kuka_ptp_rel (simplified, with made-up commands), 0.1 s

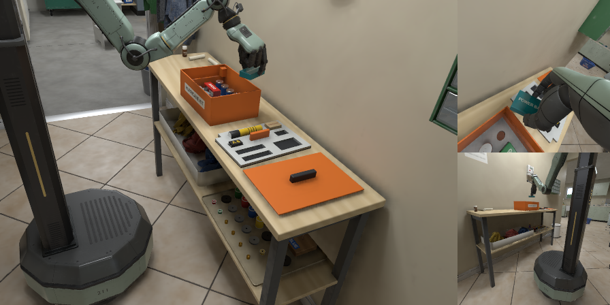R joints 22 26 105 -17 -96 41, 650 -270 1020, 19 9 -98, 40 -92 -1, 29, tips 19 23 148, 20 88 150, 8 54 76, -13 51 68. Torso joints 683. Base. Camera -27 -1326 1471, 41 72 -55, 89 -46 6

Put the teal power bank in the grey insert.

PTP_REL {A1 1.34, A2 2.15, A3 -3.39, A4 -0.96, A5 0.70, A6 1.66}
GRIP(13.9)
